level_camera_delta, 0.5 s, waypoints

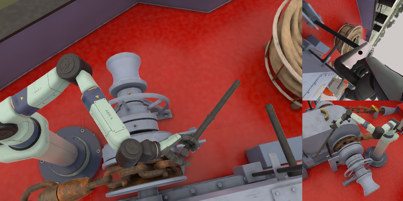R 138 851 120, 83 33 -45, 38 25 89, 45, tips 15 18 124, 21 78 126, 4 78 125, -13 82 122, -28 84 109. Camera 1865, 0 93 37, 100 0 0

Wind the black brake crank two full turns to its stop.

R501500502500497500499t500499501i500498500m500498500r500495500l500495500
